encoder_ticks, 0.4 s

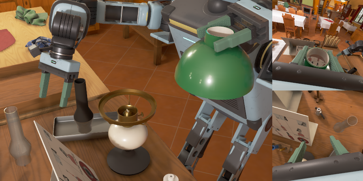R joints 124 31 -84 85 -98 83 -141, 632 -143 283, 39 11 -91, 28 -96 0, 72. L joints 144 70 -65 131 -102 69 -129, 446 241 546, 91 -33 -26, -35 -94 0, 57. Torso joints 423. Base. Camera 960 622 825, -54 -64 -54, -77 64 0
3464,2398,1090,3016,935,2989,441,72,3684,2847,1307,3538,892,2837,576,57,423,0,0,2048

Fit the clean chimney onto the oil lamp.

3447,2401,1072,2862,927,3005,424,72,3684,2847,1308,3538,893,2838,575,52,423,0,0,2048
